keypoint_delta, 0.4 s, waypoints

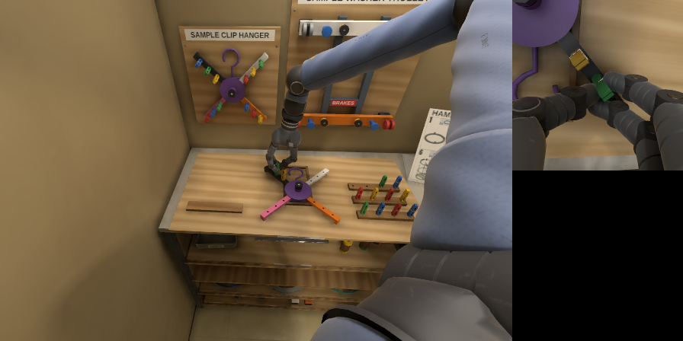R 89 642 736, -16 98 -7, -99 -16 1, 0, tips 0 -8 173, 15 15 178, -15 0 173. Base. Head -32 41. Camera 1543, 0 67 74, 100 1 0

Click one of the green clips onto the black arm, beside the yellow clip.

R499497499501501501501501501t500525485i500473487m500487492 B500500500
